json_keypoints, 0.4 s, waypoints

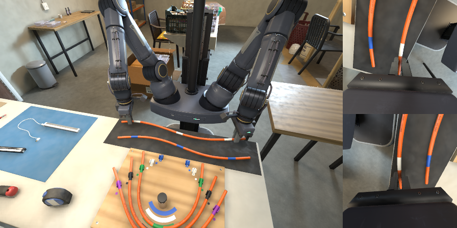R 331 -259 32, 0 0 -100, 97 25 0, 9. L 334 243 33, 0 0 -100, -96 -27 0, 9. Base. Camera 833 71 599, -71 -17 -68, -22 97 -1
{"right": {"points": [331.2, -259.1, 152.1, 317.3, -262.8, 32.1, 344.9, -255.6, 32.1]}, "left": {"points": [334.4, 243.5, 152.9, 320.7, 239.7, 32.9, 348.2, 247.3, 32.9]}, "base": [0.0, 0.0, 0.000]}

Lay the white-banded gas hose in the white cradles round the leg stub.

{"right": {"points": [350.5, -255.4, 266.5, 341.1, -255.6, 146.5, 361.1, -255.6, 146.6]}, "left": {"points": [354.3, 241.4, 267.2, 345.2, 236.5, 147.2, 363.2, 245.3, 147.1]}, "base": [0.1, 0.1, 0.000]}
